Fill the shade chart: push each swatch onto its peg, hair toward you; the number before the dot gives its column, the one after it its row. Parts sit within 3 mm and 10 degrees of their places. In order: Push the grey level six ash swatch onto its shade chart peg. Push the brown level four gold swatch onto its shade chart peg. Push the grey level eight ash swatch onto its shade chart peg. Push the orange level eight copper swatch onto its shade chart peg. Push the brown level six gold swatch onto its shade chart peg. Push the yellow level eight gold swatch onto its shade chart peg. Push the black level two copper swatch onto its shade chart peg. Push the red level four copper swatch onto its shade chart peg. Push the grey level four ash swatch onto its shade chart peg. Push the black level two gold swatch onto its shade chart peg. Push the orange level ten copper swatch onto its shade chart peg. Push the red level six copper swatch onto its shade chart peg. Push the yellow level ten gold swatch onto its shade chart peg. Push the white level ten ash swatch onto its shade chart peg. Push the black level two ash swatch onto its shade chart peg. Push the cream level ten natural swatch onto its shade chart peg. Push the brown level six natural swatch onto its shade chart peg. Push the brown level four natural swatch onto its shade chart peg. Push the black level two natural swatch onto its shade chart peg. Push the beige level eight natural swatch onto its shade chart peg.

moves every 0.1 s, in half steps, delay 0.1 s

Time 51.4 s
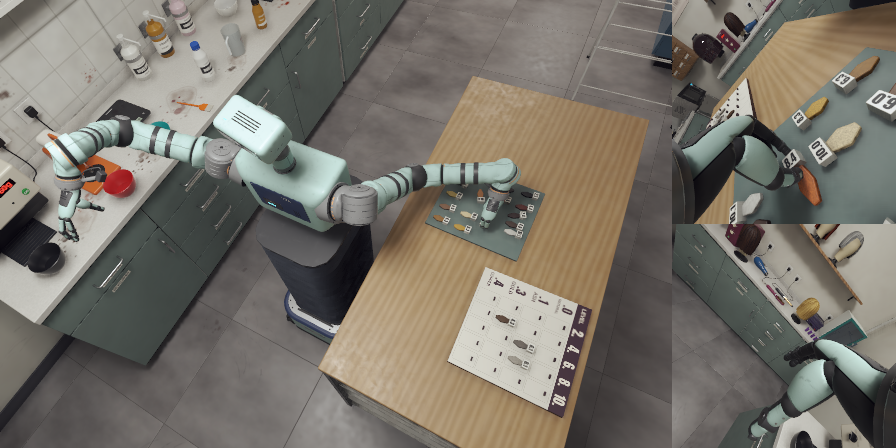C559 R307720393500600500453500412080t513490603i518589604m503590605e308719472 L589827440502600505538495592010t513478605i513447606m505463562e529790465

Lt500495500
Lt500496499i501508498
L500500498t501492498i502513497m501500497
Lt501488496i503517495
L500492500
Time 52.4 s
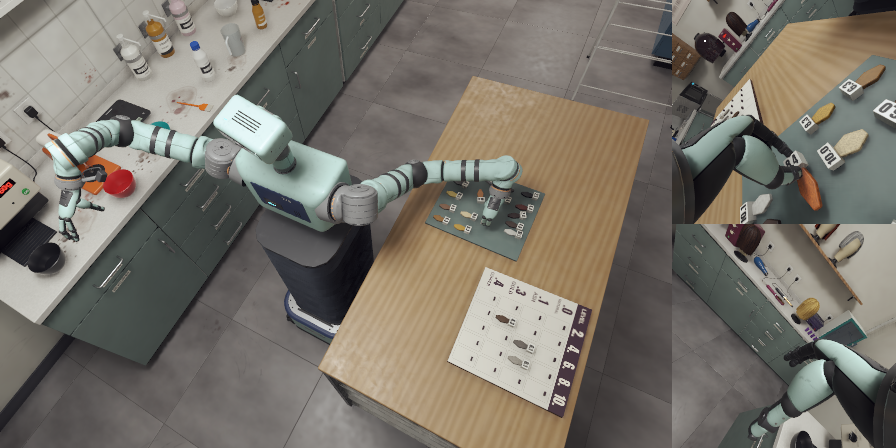C559 R307720393500600500453500412080t513490603i518589604m503590605e308719472 L590821438502600505536495593007t512477605i514451606m506463557e531786466

L539474401500472500500
L541488387500466500500
L536494380500462500500t502487496m500499498
L530496379500460500500e526526442
L523496378500458500500e520530439
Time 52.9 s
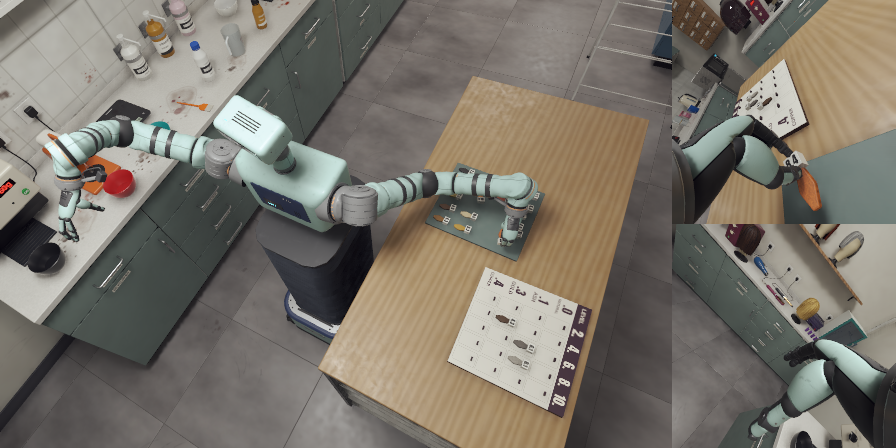C559 R307720393500600500453500412080t513490603i518589604m503590605e308719472 L600816409499600506507494600007t512477604i515451606m506462554e540790452

L515496377498456498500
L503498375498454498500
L491498375498450500500e507526444
L478498379498450500500e503528444
L463498380500448500500e501524445
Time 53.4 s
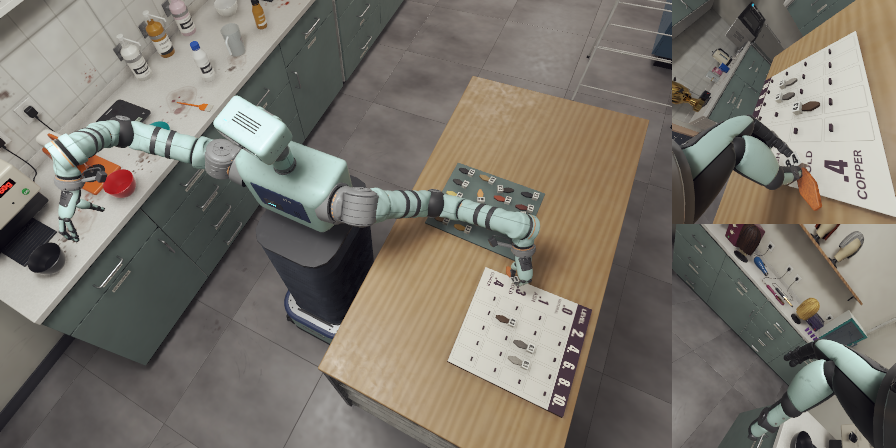C559 R307720393500600500453500412080t513490603i518589604m503590605e308719472 L600816375496600505464494593007t513477604i515451606m506462553e543796437

L448498388500448500500t503487497e499524447
L434496396498448500500e497524445
L420498407498448500500e491526444
L413500416498452500500e488526439
L416508433498458500500e481528442
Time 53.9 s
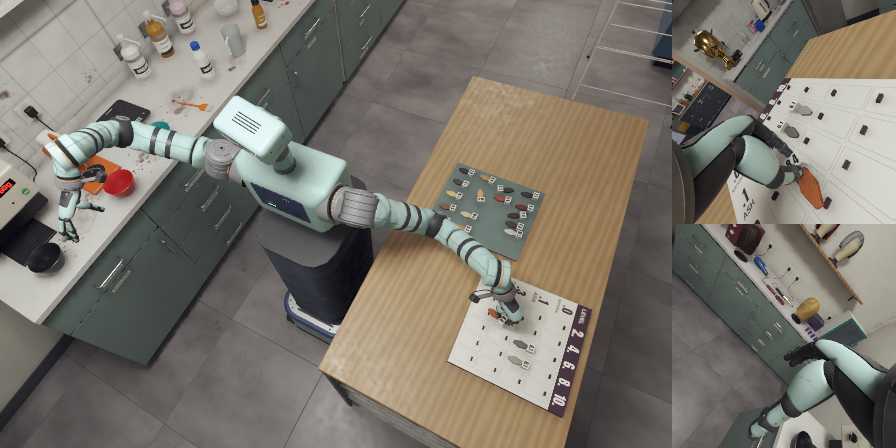C559 R307720392500600500453500412080t513490603i518589604m503590605e308719472 L583817346495600503424495565008t514477605i515451606m506462553e542803421

L427514451498466502500
L452516472498480502500
L478514488500490502500
L492508499
hold
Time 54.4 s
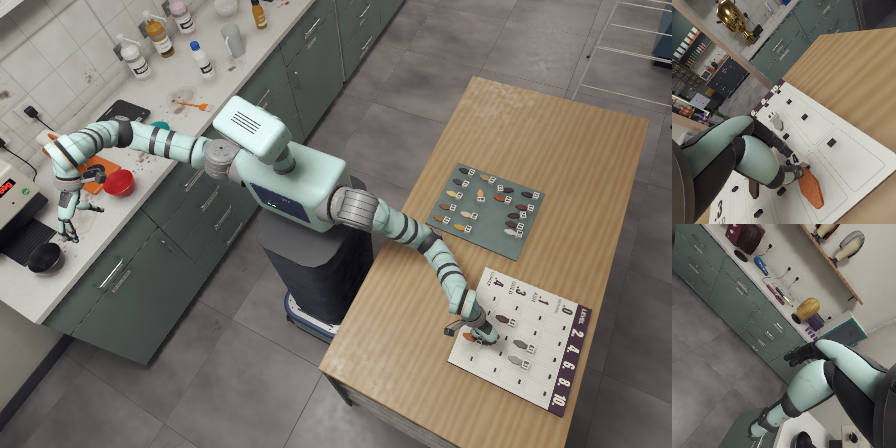C559 R307720392500600500453500412080t513490603i518589604m503590605e308719472 L569821336494600501412495547008t514477605i515451606m506462553e537808413

hold
hold
hold
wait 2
L501496504
hold
